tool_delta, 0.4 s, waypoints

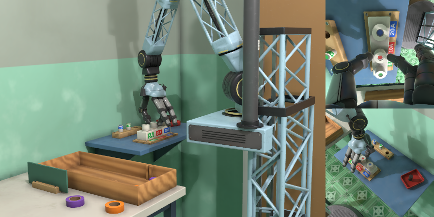R -47 366 1904, 4 100 -3, 78 -6 -63, 36, tips 0 -30 175, 30 95 176, 0 29 177, -30 107 171. Base. Camera 444, 0 16 99, 100 2 0

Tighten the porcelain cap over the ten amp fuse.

R500504446503501480531t500483500i500527483m500516500r500513490 B500500500
